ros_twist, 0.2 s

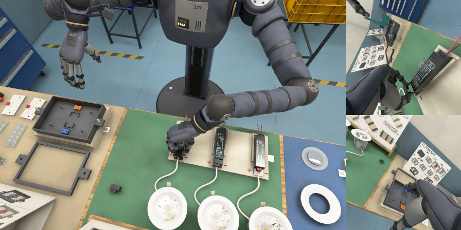R 473 -239 206, 0 0 -100, 100 0 0, 96, tips 15 -12 123, 21 106 124, 4 106 125, -13 107 122, -28 104 102. L 589 107 56, 47 7 -88, -13 99 1, 14, tips 16 -27 124, 18 -67 125, 7 -45 63, -10 -43 56, -22 -42 51. Camera 805 194 698, -46 -20 -86, -34 94 -4

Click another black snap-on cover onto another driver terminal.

right_twist: {linear: {x: 0.000, y: 0.000, z: 0.000}, angular: {x: 0.00, y: 0.00, z: 0.00}}
right_gripper: {position: 0.096}
right_thumb: {thumb_x: 0.000, thumb_y: 0.000, thumb_z: 0.000}
right_index: {index_x: 0.000, index_y: 0.000, index_z: 0.000}
right_middle: {middle_x: 0.000, middle_y: 0.000, middle_z: 0.000}
right_ring: {ring_x: 0.000, ring_y: 0.000, ring_z: 0.000}
right_little: {little_x: 0.000, little_y: 0.000, little_z: 0.000}
left_twist: {linear: {x: -0.002, y: -0.002, z: -0.053}, angular: {x: 0.00, y: 0.00, z: 0.03}}
left_gripper: {position: 0.000}
left_thumb: {thumb_x: 0.008, thumb_y: 0.000, thumb_z: -0.004}
left_index: {index_x: 0.000, index_y: 0.000, index_z: 0.000}
left_middle: {middle_x: 0.000, middle_y: 0.000, middle_z: 0.000}
left_ring: {ring_x: 0.000, ring_y: 0.000, ring_z: 0.000}
left_little: {little_x: 0.000, little_y: 0.000, little_z: 0.000}
